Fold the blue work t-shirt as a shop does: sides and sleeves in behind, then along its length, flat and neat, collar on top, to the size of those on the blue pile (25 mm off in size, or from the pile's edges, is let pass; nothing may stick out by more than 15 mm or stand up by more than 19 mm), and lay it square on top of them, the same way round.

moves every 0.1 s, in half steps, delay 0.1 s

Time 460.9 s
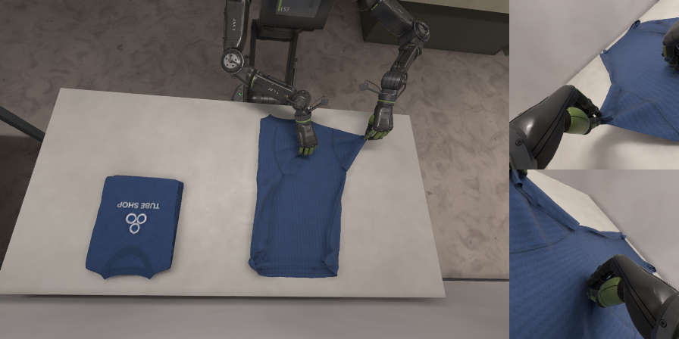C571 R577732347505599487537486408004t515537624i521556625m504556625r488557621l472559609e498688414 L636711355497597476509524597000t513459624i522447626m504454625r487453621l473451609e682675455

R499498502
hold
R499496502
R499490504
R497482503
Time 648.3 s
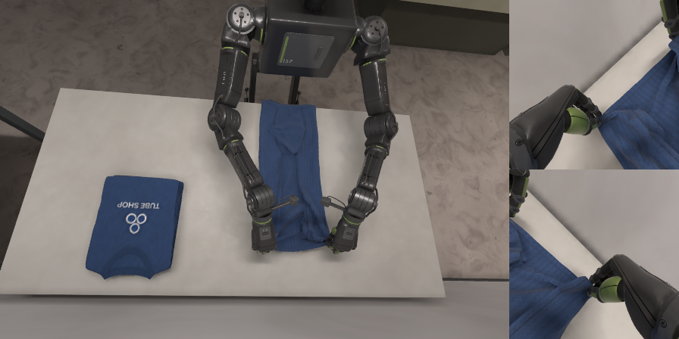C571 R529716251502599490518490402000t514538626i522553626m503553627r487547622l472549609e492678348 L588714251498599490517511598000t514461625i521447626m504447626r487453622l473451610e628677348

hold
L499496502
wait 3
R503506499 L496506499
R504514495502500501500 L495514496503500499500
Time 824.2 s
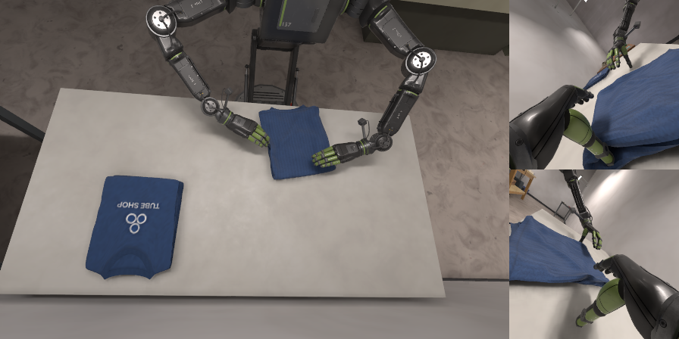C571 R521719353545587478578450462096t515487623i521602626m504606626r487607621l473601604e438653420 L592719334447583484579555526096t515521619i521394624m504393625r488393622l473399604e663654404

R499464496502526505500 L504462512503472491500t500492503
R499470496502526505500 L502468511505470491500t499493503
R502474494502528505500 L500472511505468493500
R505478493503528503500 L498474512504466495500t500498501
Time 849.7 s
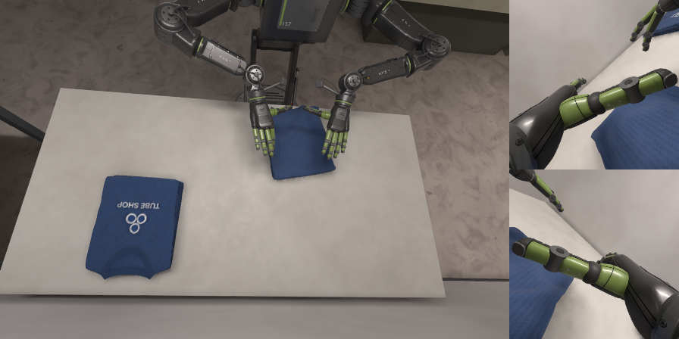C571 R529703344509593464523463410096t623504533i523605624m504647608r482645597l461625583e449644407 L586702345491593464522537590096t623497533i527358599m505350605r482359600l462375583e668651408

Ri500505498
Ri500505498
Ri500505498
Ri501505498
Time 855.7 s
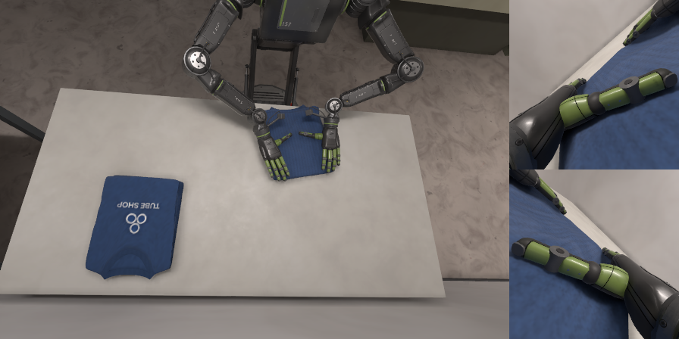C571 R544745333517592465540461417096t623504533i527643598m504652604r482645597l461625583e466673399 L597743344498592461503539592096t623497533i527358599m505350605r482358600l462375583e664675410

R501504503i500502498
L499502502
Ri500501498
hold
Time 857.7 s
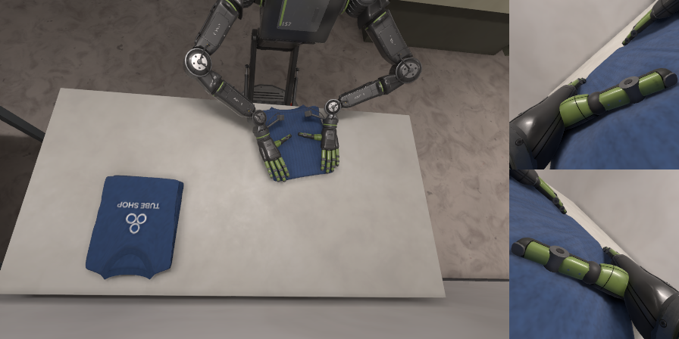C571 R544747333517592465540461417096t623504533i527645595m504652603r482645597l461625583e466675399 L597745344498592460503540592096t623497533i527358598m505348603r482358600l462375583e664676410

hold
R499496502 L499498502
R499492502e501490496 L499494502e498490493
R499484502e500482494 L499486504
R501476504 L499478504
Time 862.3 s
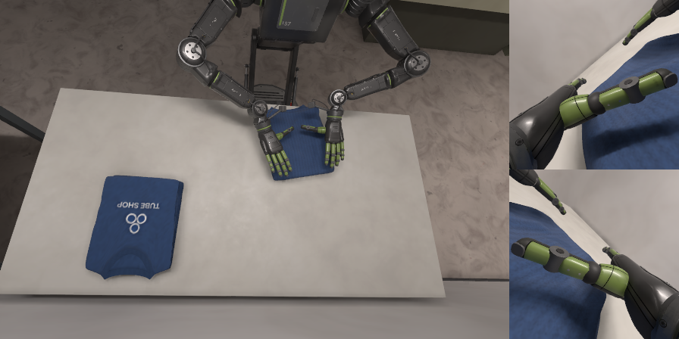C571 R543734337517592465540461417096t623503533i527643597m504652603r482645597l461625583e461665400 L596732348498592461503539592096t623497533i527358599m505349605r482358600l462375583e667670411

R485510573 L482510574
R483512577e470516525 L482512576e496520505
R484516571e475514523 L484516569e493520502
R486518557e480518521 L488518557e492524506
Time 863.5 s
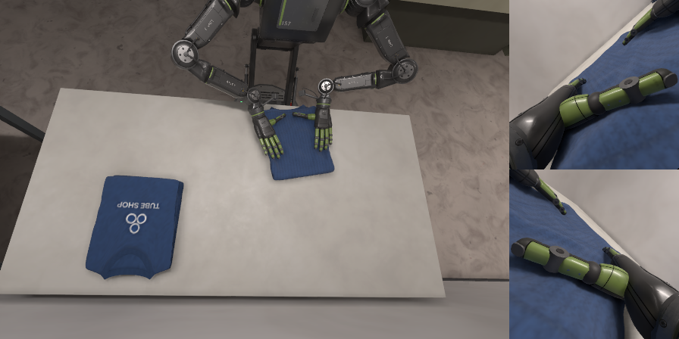C571 R539746357517592465540461417096t623503533i527643597m505652603r482646597l461625583e454675408 L592744368498592461503539592096t623497533i527358599m505349604r482358600l462375583e665681414

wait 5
L500500500
hold
hold
hold
R501502503 L499502502
R501504503 L499504502
R500504500 L499506502
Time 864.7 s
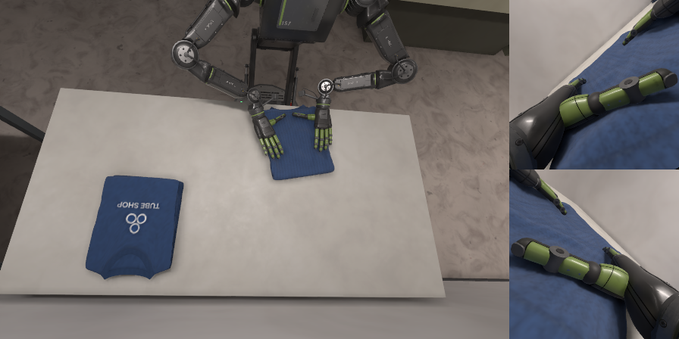C571 R539746357517592465540461417096t623503533i527643597m504652603r482646597l461625583e455676408 L592745368498592460503540592096t623497533i526358599m505349604r482358599l462375583e665681414

R500504500 L501506503
R499502502500500500500
Lr500500501
hold
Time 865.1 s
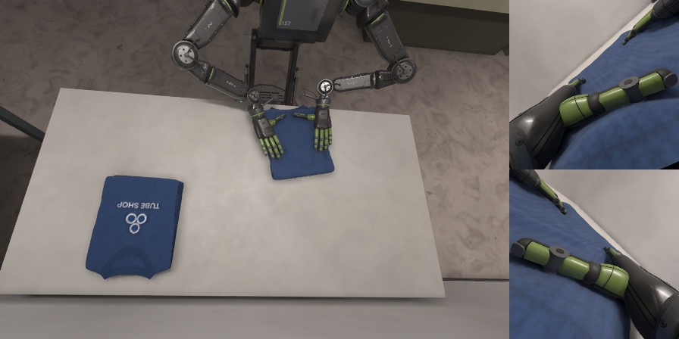C571 R539747357517592464540460417096t623503533i527644597m504653602r482646596l461625583e454676409 L592745368498592460503540592096t623497533i526358598m505348603r482357599l462375583e664681414

Lr500499500
Lr500499499
hold
L500502500
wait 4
R500490500 L501490503
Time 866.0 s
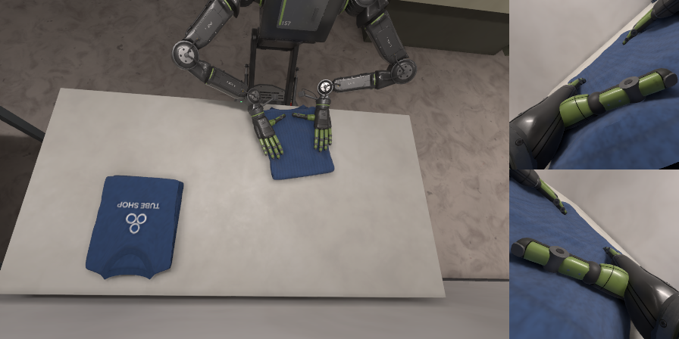C571 R539747357517592464540460417096t623503533i527644597m505653602r482646596l461625583e455676409 L592745368498592460503540592096t623497533i526358598m505348603r482355597l462375583e664681414

R499478502 L501480503
R499468502 L500470500
R499462502 L500460500
R500456500e494470494 L499454502e506474494
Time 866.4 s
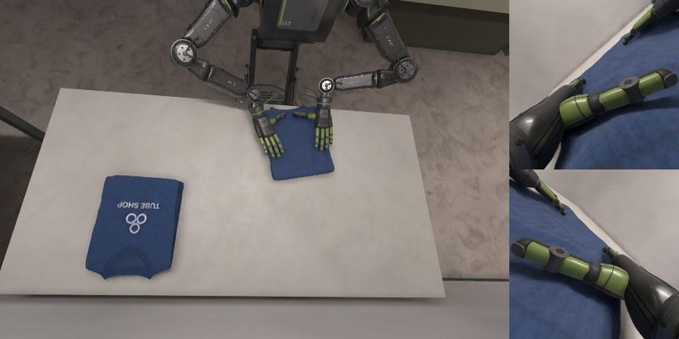C571 R538742357517592465540461417096t623503533i527643597m505652603r482645597l461625583e453673409 L592741368498592461503539592096t623497533i527358599m505349604r482355598l462375583e666679414

R502452501e494466494 L499452502e505472491
R500450500e493466495 L501452498
R501450498 L501450496
R500452494 L502450494
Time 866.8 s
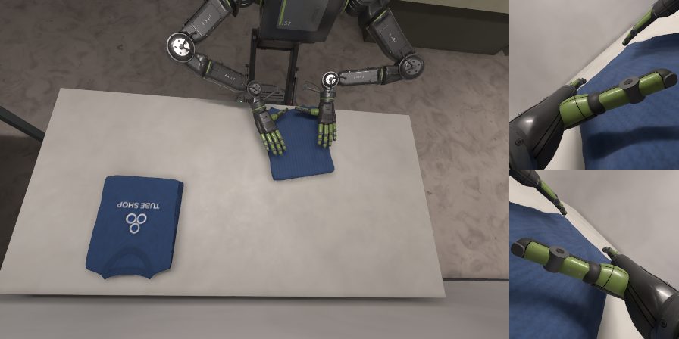C571 R539732357517592465540461417096t623503533i527643597m505652603r482645597l461625583e451666408 L592731368498592461503539592096t623497533i527358599m505349605r482355598l462375583e668673413

R501454492 L502454494
R503458492 L501458492
R502466494 L500468494
R501480498 L501480496
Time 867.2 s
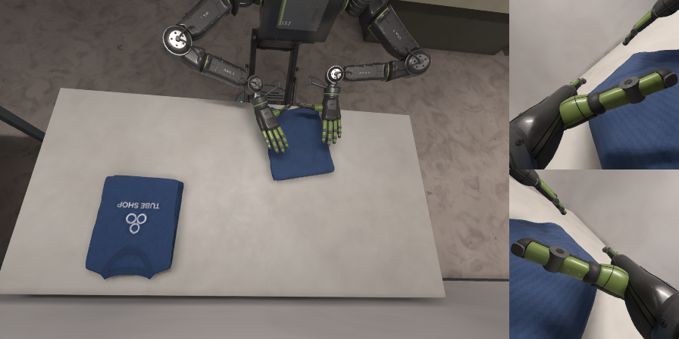C571 R539723355517592465540461417096t623503533i527643597m505652603r482645597l461625583e451661407 L592721366498592461503539592096t623497533i527358599m505349605r482355598l462375583e669669413

hold
hold
hold
B496500500
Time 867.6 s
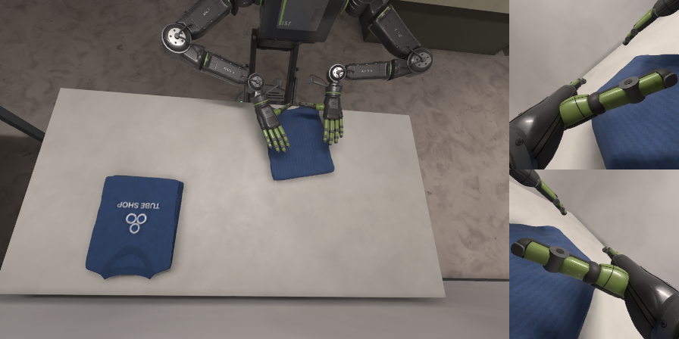C571 R539721355517592465540461417096t623503533i527643597m505652603r482645597l461625583e451660407 L592720366498592461503539592096t623497533i527358599m505349605r482355598l462375583e669668413

B486499500
B471498500
B457498500
B447497500
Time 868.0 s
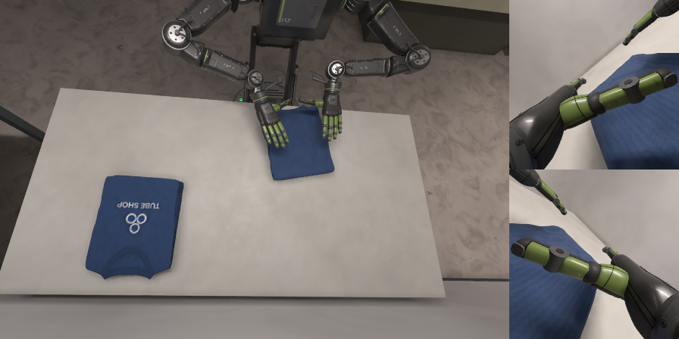C571 R538722365517592465540461417096t623503533i527643597m505652603r482645597l461625583e450660419 L592720376498592461503539592096t623497533i527358599m505349605r482355598l462375583e669668425

B443497500
B443497501
B448497501
B458497500
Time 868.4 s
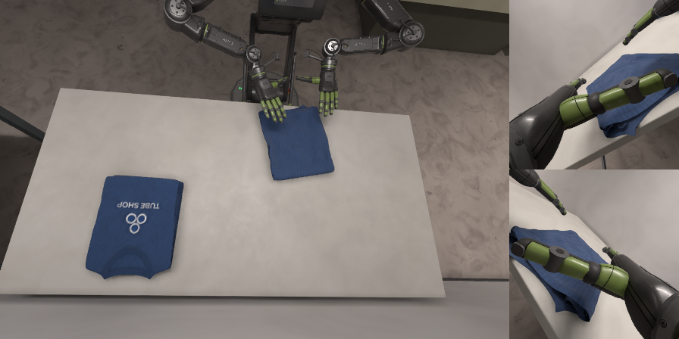C571 R537721392517592465541461417096t623503533i527643597m505652603r482645597l461625583e448660443 L590720403499592461503539592096t623497533i527358599m505349605r482355598l462375583e667668450

B470498500
B485499500
hold
hold
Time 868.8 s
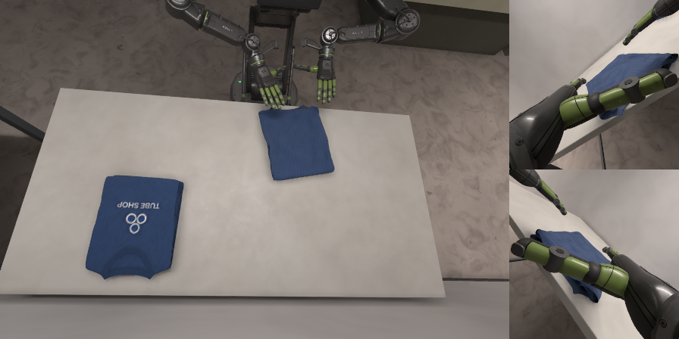C571 R536721400517592465540461417096t623503533i527643597m505652603r482645597l461625583e448660451 L590720411498592461503540592096t623497533i527358599m505349605r482355598l462375583e666668458

hold
hold
hold
hold
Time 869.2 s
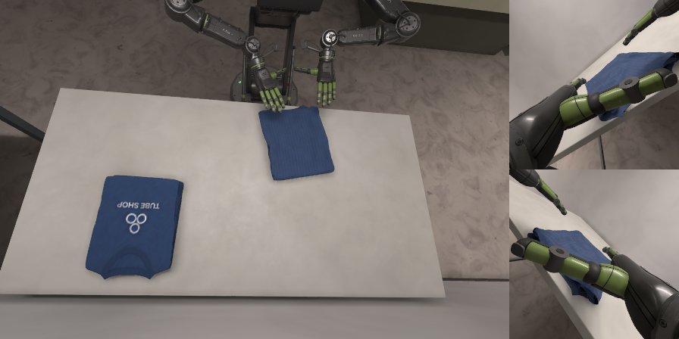C571 R536721399517592465540461417096t623503533i527643597m505652603r482645597l461625583e448660451 L590720410498592461503539592096t623497533i527358599m505349605r482355598l462375583e666668458

hold
hold
hold
hold
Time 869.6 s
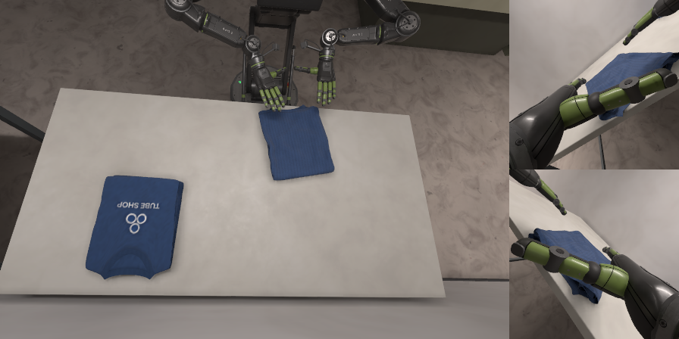C571 R536721399517592465540461417096t623503533i527643597m505652603r482645597l461625583e448660451 L590720410498592461503539592096t623497533i527358599m505349605r482355598l462375583e666668458

R499498502 L499498502
R496498499 L496498499 B498502500
R492498493 L492498493 B496504500
R491496490 L490498492 B495505500
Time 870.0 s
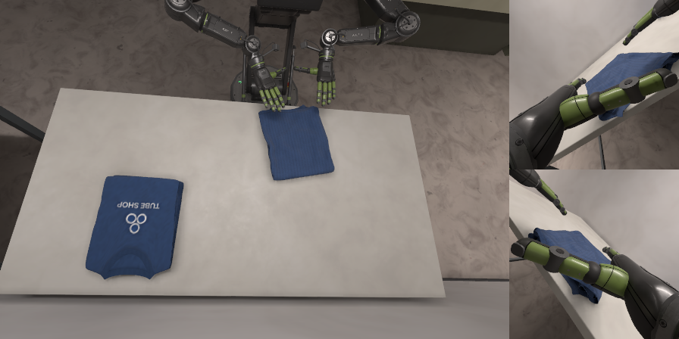C571 R536722399517592465540461417096t623503533i527643597m505652603r482645597l461625583e448660452 L589720410499592461503539592096t623497533i527358599m505349605r482355598l462375583e666669458

R489496490 L491496490 B493506500
R486498485 L486498485 B492508499
R484498484 L483498483 B491509499
R483498481 L483498481 B490510499
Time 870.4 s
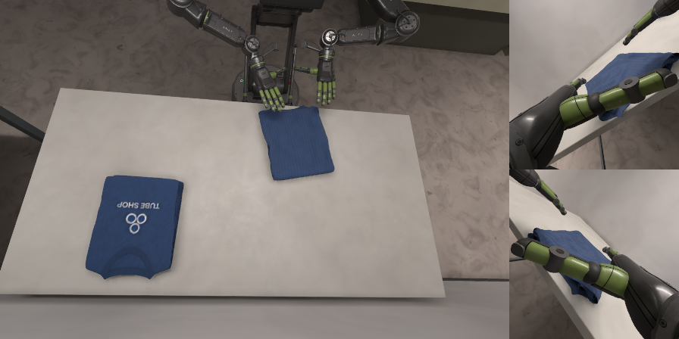C571 R536721399517592465540461417096t623503533i527643597m505652603r482645597l461625583e450659457 L589720410498592461503539592096t623497533i527358599m505349605r482355598l462375583e666669458

R482498479 L484498479 B489510500
R480496478 L481498481 B489510500
R481496481 L479498480 B489510500
R481498481 L479498480 B489510499
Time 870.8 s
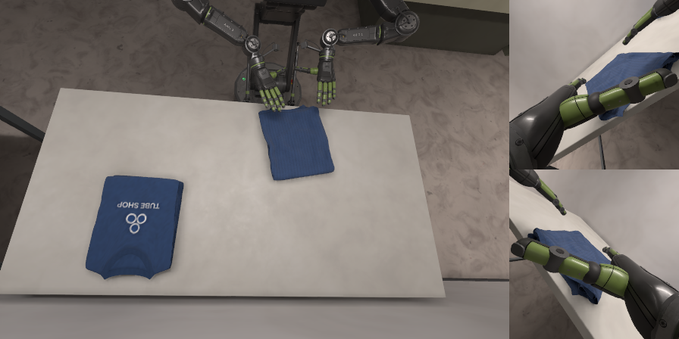C571 R536721399517592465540461417096t623503533i527643597m505652603r482645597l461625583e453658463 L589720410499592461504539592096t623497533i527358599m505349605r482355598l462375583e667670459

R483498481 L483498481e480496484 B490510499
R483498481 L484498484e482494485 B491509499
R486498485 L488498485 B492508500
R489500488 L489498490 B493506500
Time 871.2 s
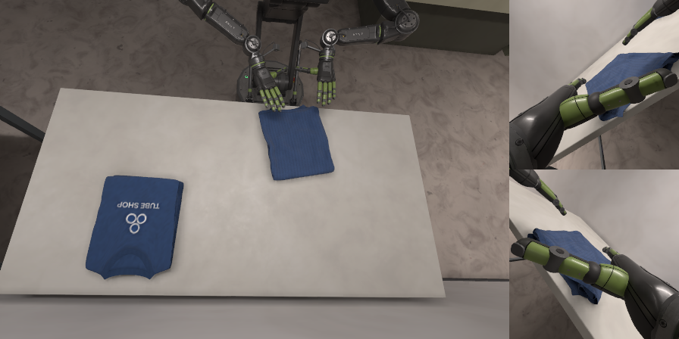C571 R536721399517592465540461417096t623503533i527643597m505652603r482645597l461625583e456657468 L590720410498592461504539592096t623497533i527358599m505349605r482355598l462375583e667669460

R490498492 L490496492500498500500 B495505500
R493498495 L493498495 B496503500
hold
R500498500 L500498500
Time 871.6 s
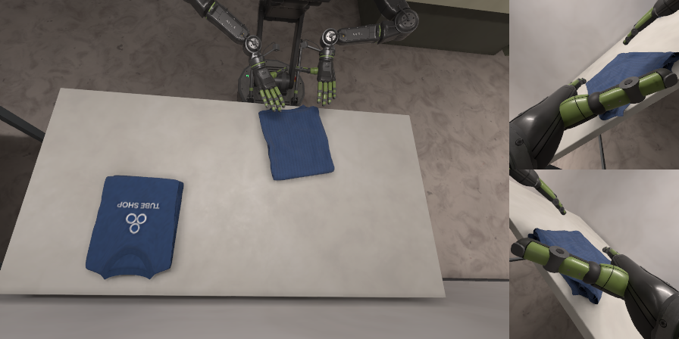C571 R537721399517592465540461417096t623503533i527643597m505652603r482645597l461625583e457657470 L590720410499592461503539592096t623497533i527358599m505349605r482355598l462375583e666670461

hold
hold
hold
R502498501 L502498501
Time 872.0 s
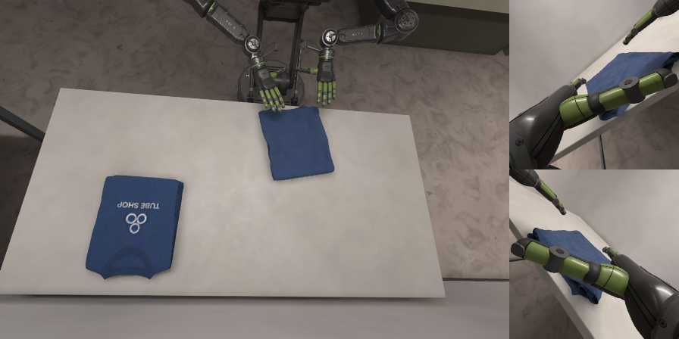C571 R536721399517592465540461417096t623503533i527643597m505652603r482645597l461625583e457657470 L590720410499592461503539592096t623497533i527358599m505349605r482355598l462375583e666669461

R500502489 L501502490
R499506478 L499506478
R498508470 L497510471
R497510465 L499510468
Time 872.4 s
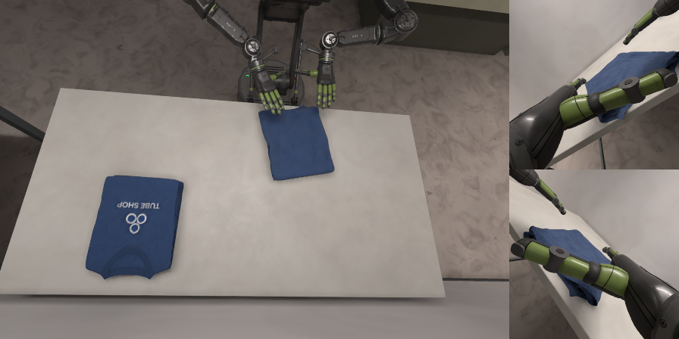C571 R536723394517592465540461417096t623503533i527643597m505652603r482645597l461625583e459658469 L589721405499592461503539592096t623497533i527358599m505349605r482355598l462375583e665670461

R498512463 L499512466
R498512463 L500514464
R498514463 L500516464e484498490
R497516465 L499518466e484498490
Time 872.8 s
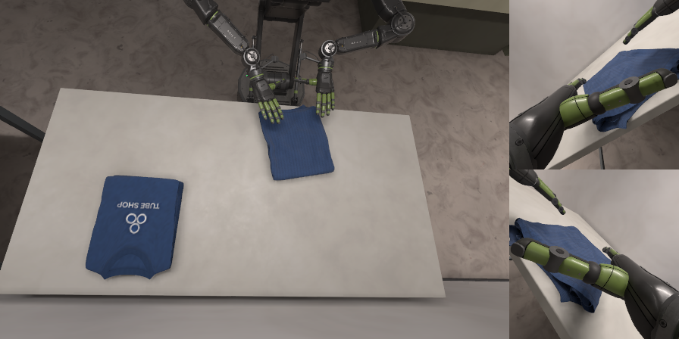C571 R535727386517592465540461417096t623503533i527643597m505652603r482645597l461625583e463660465 L589725397499592461503539592096t623497533i527358599m505349605r482355598l462375583e663671459

R496520469 L498520470e485510495
R497520471 L499522474e486514497
R499520478 L499520478
R501522485 L501522485
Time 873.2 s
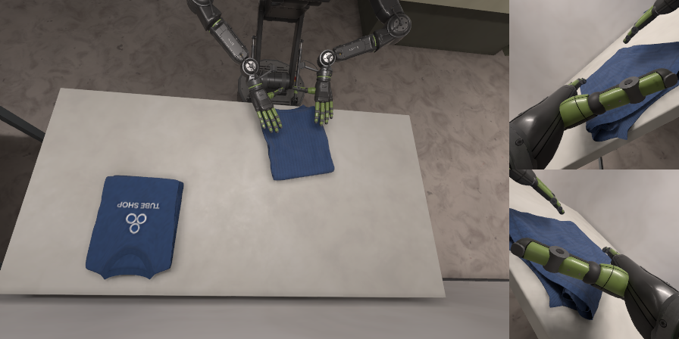C571 R534732379517592465540461417096t623503533i527643597m505652603r482645597l461625583e467663463 L589730390499592461503539592096t623497533i527358599m505349605r482355598l462375583e659673458

R498524493 L502524494
R500524500 L501524498
R502524501 L499524502
R502524501 L501526504
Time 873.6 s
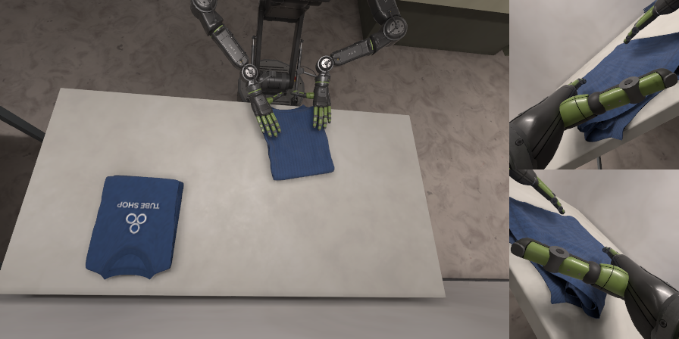C571 R534737378517592465540461417096t623503533i527643597m505652603r482645597l461625583e469668463 L589736389499592461503539592096t623497533i527358599m505349605r482355598l462375583e658676459

R501524503 L501524503
R499524502 L502524501
R501522503 L499522502e492508499
R501520503 L499520502e492506497
